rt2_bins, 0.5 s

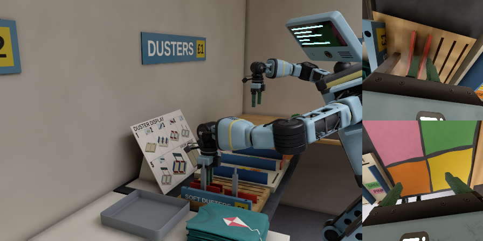R 546 -291 252, 0 1 -100, 0 -100 -1, 110. L 525 468 52, 0 1 -100, 1 -100 -1, 20. Base. Camera 79 1514 551, 46 -86 -21, -88 -47 -1

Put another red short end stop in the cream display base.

0 128 128 128 128 128 128 0 129 127 126 128 128 128 255 128 128 128
